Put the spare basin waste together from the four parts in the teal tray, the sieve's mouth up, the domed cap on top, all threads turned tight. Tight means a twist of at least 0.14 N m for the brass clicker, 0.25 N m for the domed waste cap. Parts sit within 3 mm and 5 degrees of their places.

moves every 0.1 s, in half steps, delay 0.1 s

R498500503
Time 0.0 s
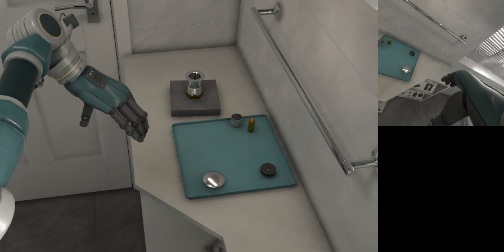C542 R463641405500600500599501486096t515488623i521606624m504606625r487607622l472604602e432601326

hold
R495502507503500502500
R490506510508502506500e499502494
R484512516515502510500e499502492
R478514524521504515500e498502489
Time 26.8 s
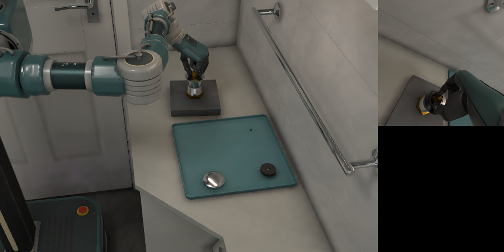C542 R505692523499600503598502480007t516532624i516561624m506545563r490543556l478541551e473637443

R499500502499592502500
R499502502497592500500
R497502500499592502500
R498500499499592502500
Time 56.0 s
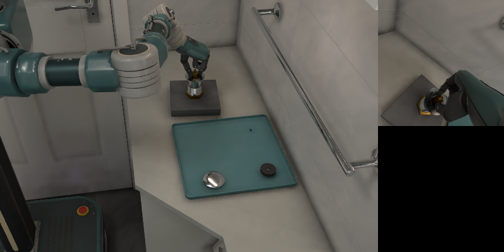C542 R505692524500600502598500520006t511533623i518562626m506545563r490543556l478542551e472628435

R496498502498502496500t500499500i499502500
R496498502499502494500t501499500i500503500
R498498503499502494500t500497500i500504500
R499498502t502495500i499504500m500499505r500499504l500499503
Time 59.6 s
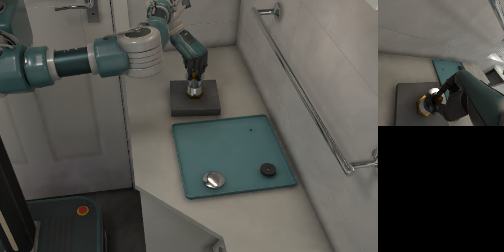C542 R505692524503600498582497442004t511533623i518560625m507545562r490543556l478542551e472631457

R497496500500512500500
R496496502500512500500
R497498500500512500500t514528488
R497498500500512500500
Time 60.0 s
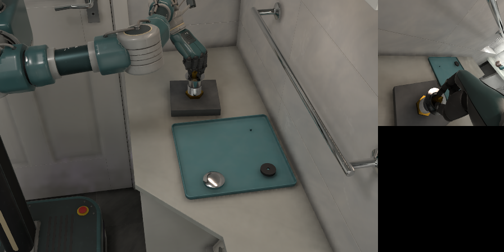C542 R505692524502600498575497434005t511533624i518560625m507545562r490543556l478542551e472631460

R498496503500518500500e496496519
R498496503500528500500
R498496503500532500500
R498496503500530500500
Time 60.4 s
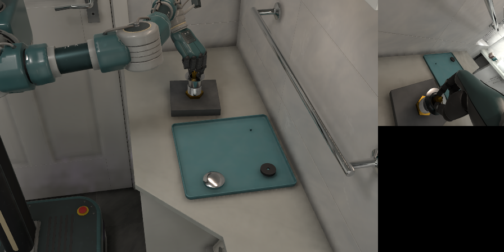C542 R505692524502600498565497424005t513533624i518560625m507545562r490543556l478542551e471631463

R498496503500522500500t514529487
R497498500500498500500
hold
hold
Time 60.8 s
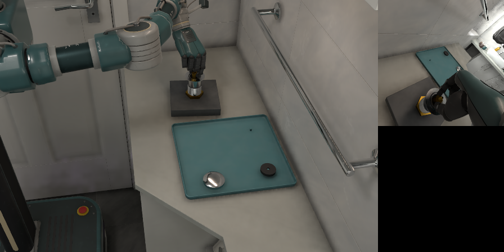C542 R505692524501600498556498417005t514533624i518560625m507545562r490543556l478542551e471633465

hold
hold
R499498502500510500500
R498498503500520500500
R498498503500522500500t514529487i503473488
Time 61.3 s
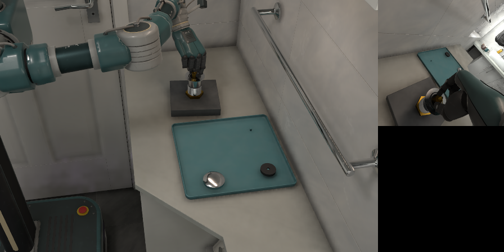C542 R505692524501600498555498416005t514533624i518560625m507545562r490543556l478542551e470633466

R496498502500520500500
hold
R497498500500506500500
R497498500500500500500
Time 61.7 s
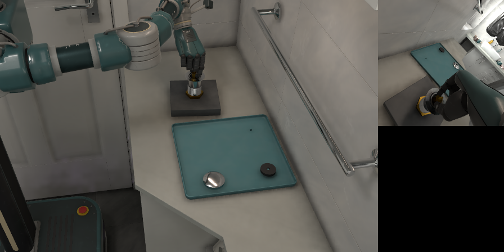C542 R505692524500600497543498410005t514533624i517560626m507545562r490543556l478542551e470634469

hold
hold
Rt515529487
hold
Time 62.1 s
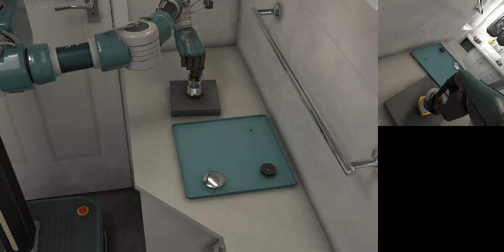C542 R505692524500600497544498410005t515533624i517560626m507545562r490543556l478542551e470634469

R497500500500500500500t508518494i501483494
Rt489491503i500501500
R490496507500496500500t491478508i500508502
Rt491480506i500508501
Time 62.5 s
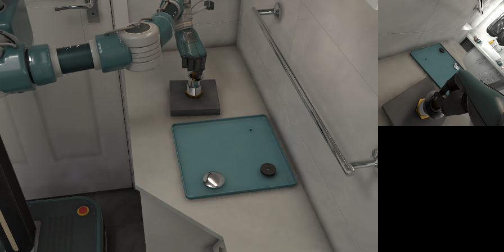C542 R506693523501600497544497410000t526550618i517555624m507545562r490543556l478542551e470634468

R491494506t491481506i500506501
R489486505t491482505i500504500
R492472501500494500500t489478504i500508500m500499503r500498502l500499502
R500444493500490500500t491478501i499512500m500498507r500499504l500499503
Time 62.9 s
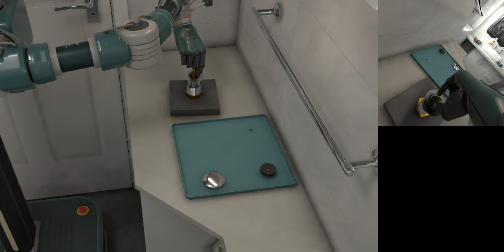C542 R505690524501600497546497411008t519531624i517563625m507545563r490543556l478542551e470633469

R513434475502486501500t497483500i499516500m500498507r500498507l501498505e502446470
R532456444502480501500t500489500i499513500m499499507l501499503e503432441
R548484419502476501500m499500505r500500504e503442419
R553508408502474501500r500500502l500500502e503468406
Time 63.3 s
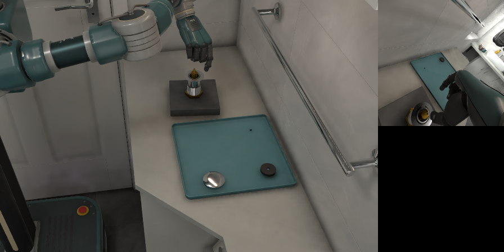C542 R510679516501600498557498418035t514512624i516580625m506543571r490541563l478540556e470623461

R553522408502472501500r500500502
R555526409500470500500m500500501
R555526409500470500500r500500502l500500501
R554528411502470501500
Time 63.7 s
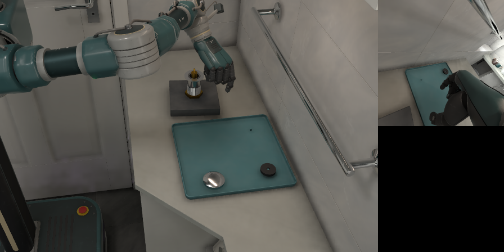C542 R523684495500600499573499432037t515511624i516582625m506543574r490541565l478540558e471620439

R554528411503472500500l501500501
R554526411501474498500
R554526411501478498500
R554526411501484498500r500499500l500499501
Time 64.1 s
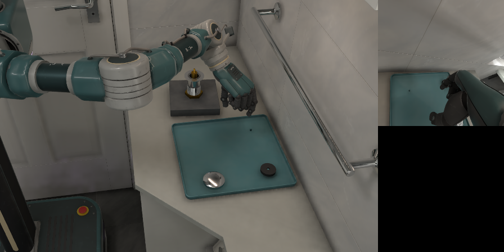C542 R536690475500600500586500449037t515511624i516582625m506543574r490541566l479540559e468624421

R554528411500490500500e486522458
R554528413e490516473
R549534420501500498500
R541542431501500498500
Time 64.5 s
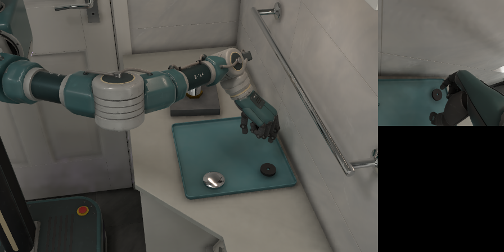C542 R548697455499600500589501454037t515511624i516582625m506543574r490540566l478539560e465629411

R530544448
R518534471
R507522490
hold
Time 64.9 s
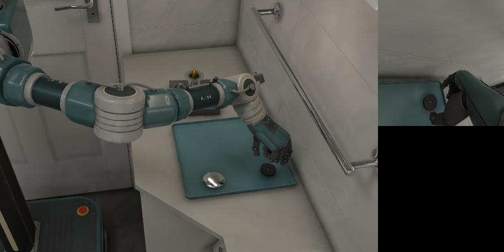C542 R555706446500600501589501455037t515511624i516582625m506543574r490540566l478539560e465635409

R497500500
hold
hold
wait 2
R497496505
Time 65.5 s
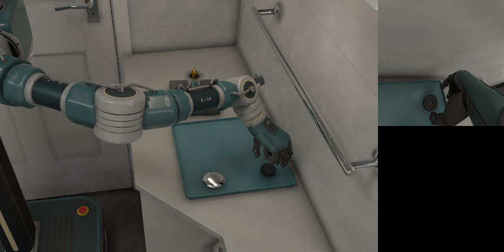C542 R555707445500600501589500454037t515511624i516582625m506543574r490540566l478539560e465635409

hold
hold
hold
R497508500
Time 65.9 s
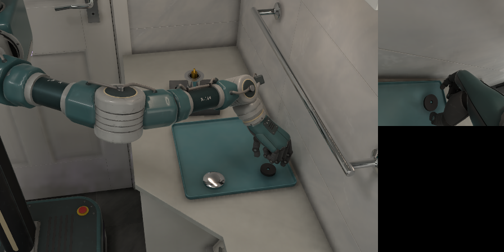C542 R554706446500600501589500454037t515511624i516582625m506543574r490540566l478539560e465635409

R499518502
R499532502
R499540502t500503500i499497500
R497536500t500505500i499495500e506514512
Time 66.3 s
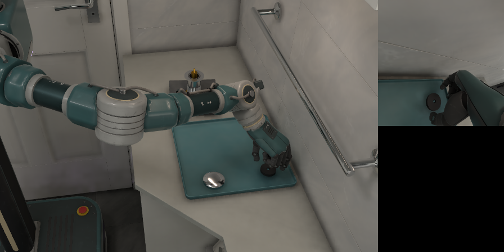C542 R555712446500600501589501454037t515511624i516582625m506543574r490540566l478539560e466637410

R499522502t500505500
R497510500t500502500i500498500
Rt500506500i501494500m500500498r500501498l501500498
Rt500499500i500499500m500501500r500501500l501500500
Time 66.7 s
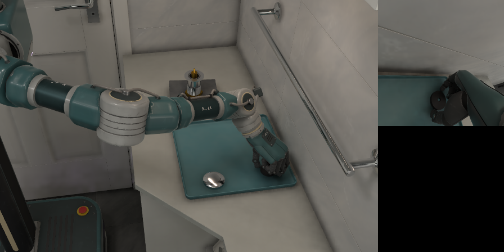C542 R555716446500600501589501454030t515516624i515577625m506543574r490540566l478539560e466639411

Rt500504500i500495500m500500499r500500499l500500499
Rt500501500i500498500m500500501r500500501l500500501
Rt500504500i500496500
Rt500501500i500498500
Rt500505499i500494499m500500499r500500499l500500499
Rt501507499i501492499m500500497r500500497l501500497
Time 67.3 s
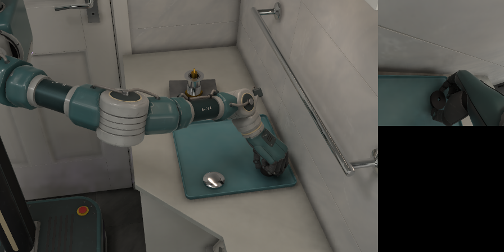C542 R555716446500600501589500454025t515519624i515573626m506543574r490540566l479539559e466639411

Rt501508499i501492499
Rm500500497r500500497l501501497
Rm500500497r500500497
Rt500507499m500500497l500500498
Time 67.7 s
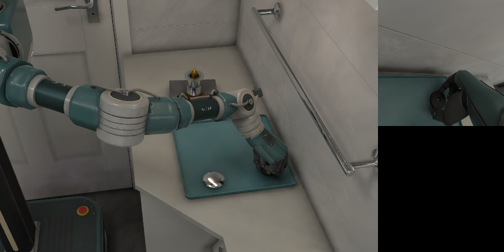C542 R555716446500600501589500454023t515520624i515572626m506543570r490540563l479540556e466639411

Rm500500497r500500497l500500498
R498496503
R498482503m500501498r500501498l500501498
R494462508500498500500
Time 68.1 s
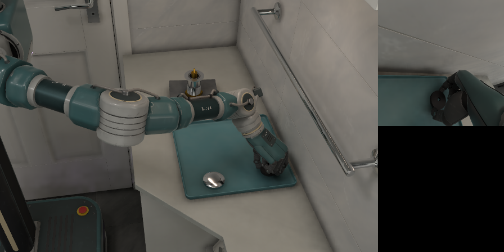C542 R555716446500600501589501454023t515520624i515572626m506543566r490540560l479540554e466639411

R483440524500490500500
R469428544500478500500t501507499m500501499r500501499l500501499
R457438565500468500500
R447454582500462500500e494474491
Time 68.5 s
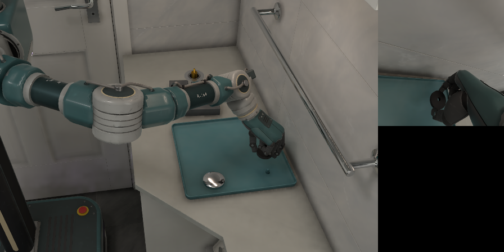C542 R550703452500600501594500465024t515520624i515572626m506545565r490541558l478541552e465634408

R442464592500458500500e497474498
R442466592500456500500e499478502
R441468590500454500500
R441468590500454500500
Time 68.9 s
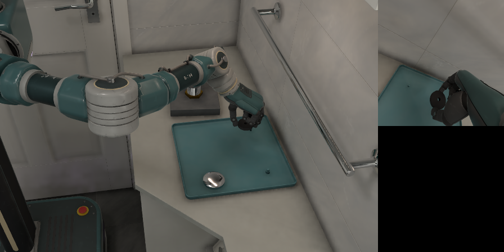C542 R538695472500600501600500496024t515520624i515572626m506545565r490542558l478541552e463628406

R442466592500458500500
R441466593500460500500e510484524
R441468593499466502500e511478530
R442468592499472502500e513482536
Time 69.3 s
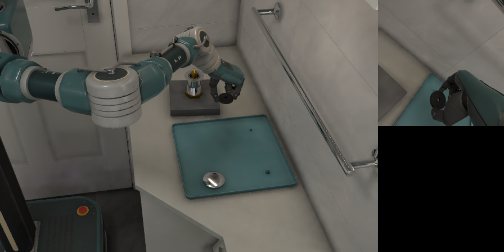C542 R524687494500600500595500530024t515520624i515572626m506545565r490542558l478541552e465624411

R442470592502484501500e515482545
R440476592e517480556
R442486592500500500500
R446500587
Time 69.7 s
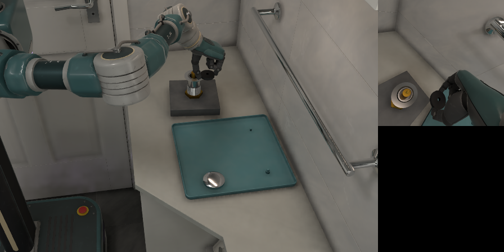C542 R513682511500600501593500537024t515520624i515572626m506545565r490542558l478541552e467620419

R458508566
R474508540
R487504518
hold
